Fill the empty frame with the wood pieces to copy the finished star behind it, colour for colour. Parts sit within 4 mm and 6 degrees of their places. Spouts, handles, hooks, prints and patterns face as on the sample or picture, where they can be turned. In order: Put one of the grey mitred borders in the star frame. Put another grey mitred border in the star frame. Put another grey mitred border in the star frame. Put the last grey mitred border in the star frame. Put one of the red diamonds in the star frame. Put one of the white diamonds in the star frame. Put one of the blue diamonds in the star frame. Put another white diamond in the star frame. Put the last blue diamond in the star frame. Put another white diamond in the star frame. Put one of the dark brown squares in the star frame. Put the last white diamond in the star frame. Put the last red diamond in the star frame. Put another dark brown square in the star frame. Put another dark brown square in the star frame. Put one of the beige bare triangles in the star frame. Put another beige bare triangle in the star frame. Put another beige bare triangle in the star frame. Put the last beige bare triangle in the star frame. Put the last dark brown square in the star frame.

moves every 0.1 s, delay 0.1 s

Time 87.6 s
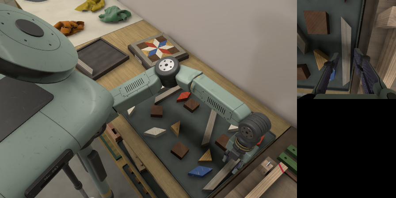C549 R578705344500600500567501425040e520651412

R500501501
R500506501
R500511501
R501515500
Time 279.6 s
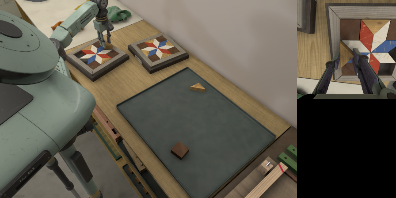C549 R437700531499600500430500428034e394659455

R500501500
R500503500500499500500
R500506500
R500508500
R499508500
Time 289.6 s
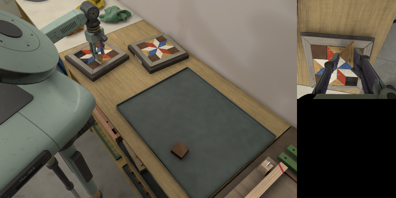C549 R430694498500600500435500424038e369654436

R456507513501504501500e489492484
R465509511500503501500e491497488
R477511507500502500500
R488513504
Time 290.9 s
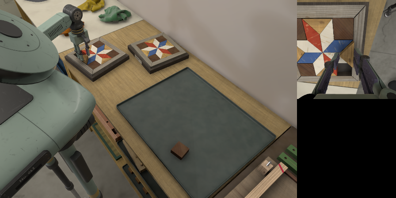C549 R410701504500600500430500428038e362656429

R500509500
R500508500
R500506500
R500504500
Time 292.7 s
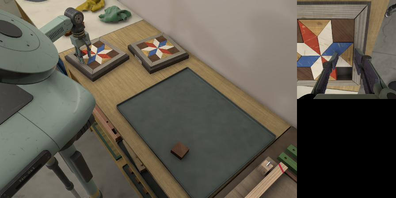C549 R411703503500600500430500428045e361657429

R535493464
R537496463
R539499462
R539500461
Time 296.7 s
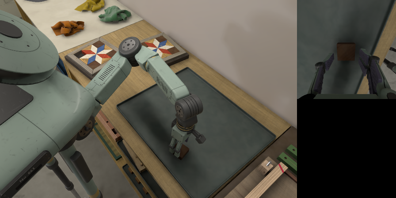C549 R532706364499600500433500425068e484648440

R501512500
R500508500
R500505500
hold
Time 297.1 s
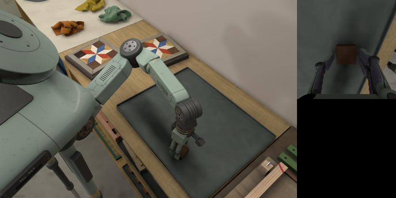C549 R532710364499600500433500425068e485650440

hold
R500500500500500500460
R500500500500500500460
R500500500500500500460
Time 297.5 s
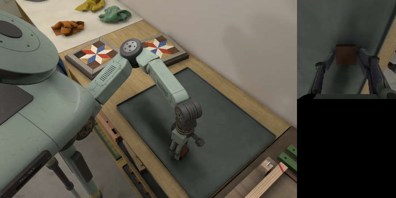C549 R532711364499600500433500425066e485650440

R500500500500500500460
R500500500500500500460
R500500500500500500490
R500500501500500500490
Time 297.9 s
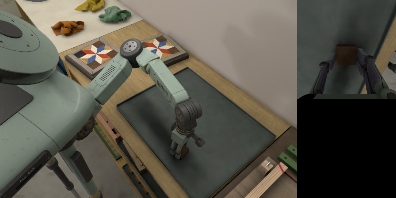C549 R532711364499600500433500425055e485650440

R500500501500500500490
R500500500
hold
hold
hold
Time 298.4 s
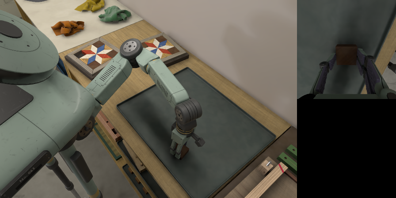C549 R532711364499600500433500425055e485650440

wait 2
R500491500
R499481501
R494470507
R487465516
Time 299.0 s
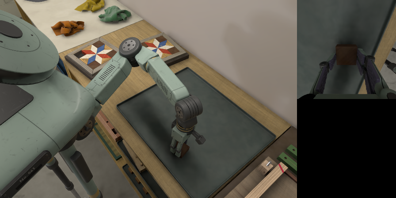C549 R532706364500600500433500425055e484648440

R478472527
R470483537
R466492543
R465496543e451513528
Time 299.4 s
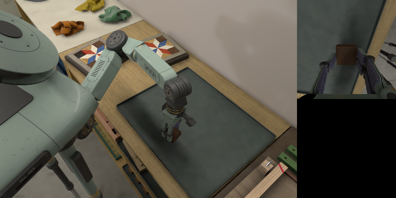C549 R521695377500600500433500425055e471645448

R465499542500501501500
R465500543
R464500544
R464500544e436505509
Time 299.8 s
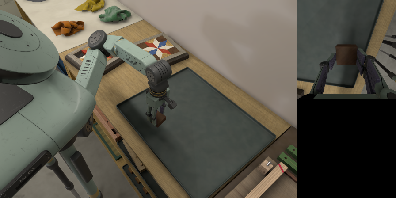C549 R507694396500600500433500426055e449651459

R465501542e434501503
R464500543e431497496
R464500543e430495489
R465500542e435497485
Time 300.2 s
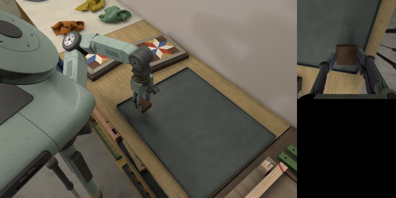C549 R491694414500600500433500426055e420654461

R465500542501501500500e440500481
R465500542e444499477
R464500542e447494472
R464499541e455498473
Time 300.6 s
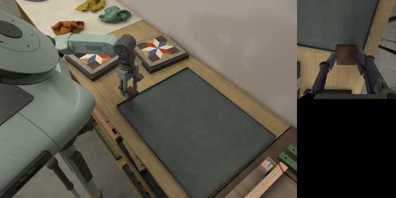C549 R476694432500600500432500427055e393653453

R464499542e459496471
R464500542e466501474
R464500541e472499475
R463500542e476497476
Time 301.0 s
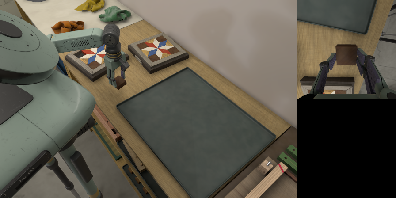C549 R461694450500600500432500427055e375653441

R463499542500501501500e480501481
R464500541e485498483
R463500541e488494483
R463499541e490497487
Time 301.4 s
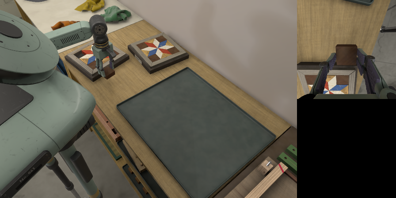C549 R445694468500600499431499427055e365653432

R463499542
R463500542
R464501540
R464500539e501495499
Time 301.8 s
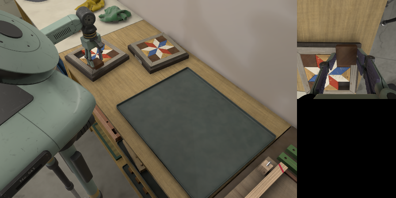C549 R428694486500600499431499427055e362654429

R463500541501501501500e503489499
R463500541e505494503
R464502541
R465504540
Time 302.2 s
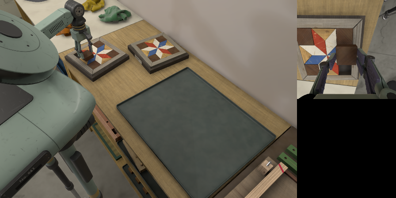C549 R412694503500600499431499428055e363652429

R471507534
R477510527
R486512517
R495512509
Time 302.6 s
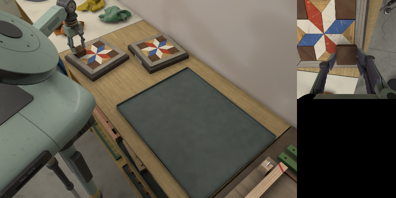C549 R400697516500600499431499428055e366655434

R500508504501500500500
R501503501
hold
hold
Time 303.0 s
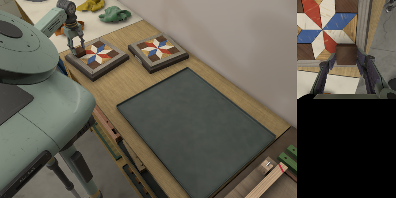C549 R399700517500600500431500428055e366657435

hold
hold
R501500500
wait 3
R500501500
R499503500
R499505500
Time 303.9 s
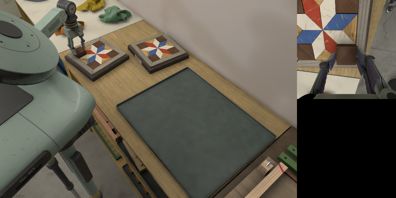C549 R400700517500600500431500428055e366657435

R500507500
R500508501
R500508501
R500508500
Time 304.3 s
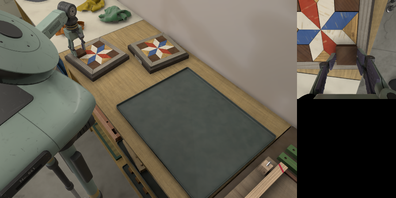C549 R399704517500600500431500428055e366658435

R500507500
R499504500
R500502500
R500501500
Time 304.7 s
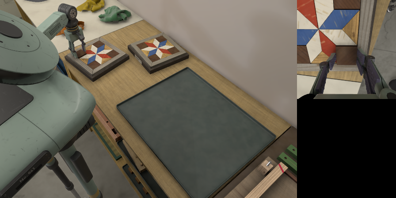C549 R399706517500600500431500428055e365659435

hold
hold
R500500500500500500510
R500500500500500500506
hold
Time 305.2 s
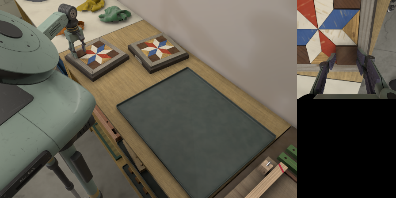C549 R399706517500600500431500428055e365660435

hold
hold
hold
R500491500
R501481499500500500540
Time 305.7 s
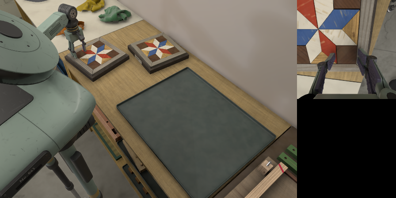C549 R399706517500600500431500428061e365660435

R508469497500502500540
R517462495500504500540
R530466492500508500540
R542474489500511500540
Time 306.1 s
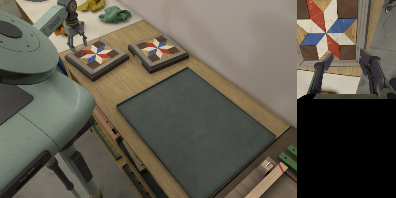C549 R403694516500600500429500430075e368654435

R547485487500512500537
R550492486500513500500
R552497485499514500500
R552500485499514500500
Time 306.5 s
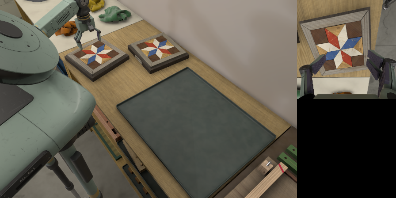C549 R422686511499600501417500444109e373649438

R553501485500514500500
R552500485500513500500
R553500485500513499500
R551500485500513499500
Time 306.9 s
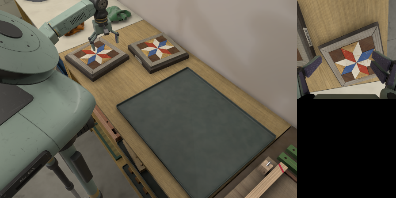C549 R445686504499600501408499462120e381648444

R552500485499514499500
R553500485499514500500
R552501486500513500500
R549501486500512499500
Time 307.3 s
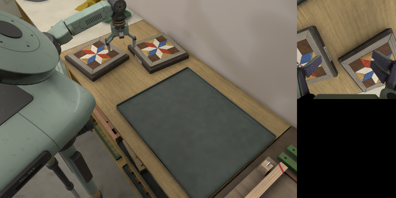C549 R467686497499600500402499481120e394648451

R543500488500511499500
R534500490500509500500
R525500493500507500500
R516500496500504499500
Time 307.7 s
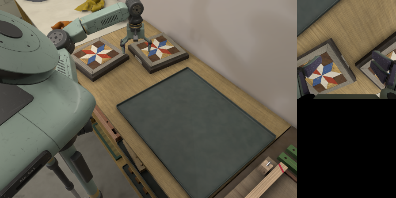C549 R486687492499600500400499497120e407648456

R508500498500502499500
hold
hold
hold
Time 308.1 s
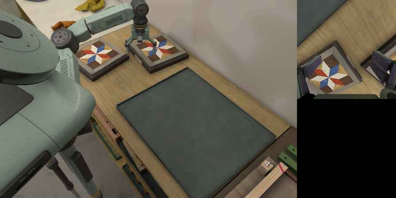C549 R490687491499600500400499502120e410648457

hold
hold
hold
R499500500
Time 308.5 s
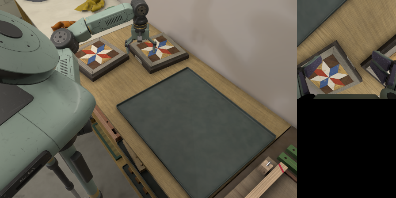C549 R490687491500600500400500502120e410648457

hold
hold
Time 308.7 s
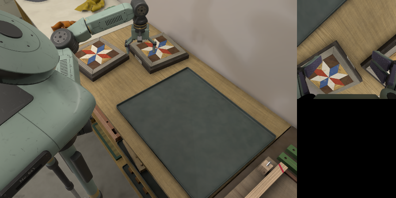C549 R490687491500600500400500502120e410648457

hold
hold
hold
hold
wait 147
done
